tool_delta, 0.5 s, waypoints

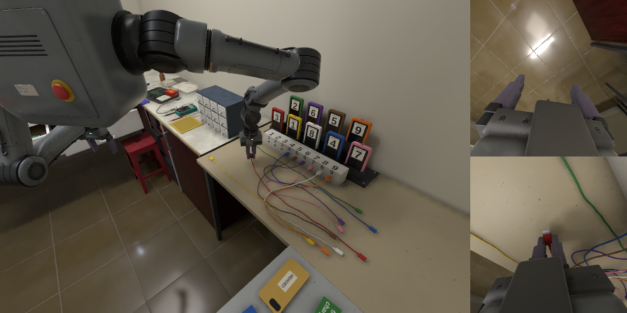R 41 626 794, 0 100 -1, 100 0 7, 15. L -662 587 840, 0 100 0, 98 0 -19, 94. Base. Camera 672, -3 62 78, 100 5 0

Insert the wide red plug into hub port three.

R520573500500500565485 L500500500
